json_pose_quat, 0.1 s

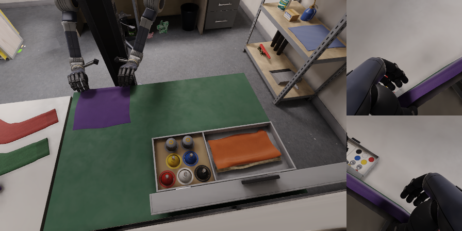R 289 -98 6, 85 25 -47, 45 14 88, 45, tips 15 17 125, 21 77 125, 4 77 125, -13 77 122, -28 79 109. L 288 86 6, 86 -20 -47, -46 11 -88, 45, tips 15 -17 125, 21 -77 125, 4 -77 125, -12 -77 122, -28 -80 109. Base. Camera 901 256 638, -53 7 -84, 15 99 -1
{"right": {"position": [0.289, -0.098, 0.006], "rotation": [0.308, 0.513, 0.688, 0.411], "gripper": 0.045, "thumb": [0.015, 0.017, 0.125], "index": [0.021, 0.077, 0.125], "middle": [0.004, 0.077, 0.125], "ring": [-0.013, 0.077, 0.122], "little": [-0.028, 0.079, 0.109]}, "left": {"position": [0.288, 0.086, 0.006], "rotation": [0.319, -0.531, 0.674, -0.403], "gripper": 0.045, "thumb": [0.015, -0.017, 0.125], "index": [0.021, -0.077, 0.125], "middle": [0.004, -0.077, 0.125], "ring": [-0.012, -0.077, 0.122], "little": [-0.028, -0.080, 0.109]}, "base": [0.000, 0.000, 0.000]}

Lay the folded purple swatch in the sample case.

{"right": {"position": [0.288, -0.099, 0.013], "gripper": 0.046, "index": [0.021, 0.078, 0.125]}, "left": {"position": [0.287, 0.087, 0.014], "middle": [0.004, -0.076, 0.125], "little": [-0.027, -0.080, 0.109]}}
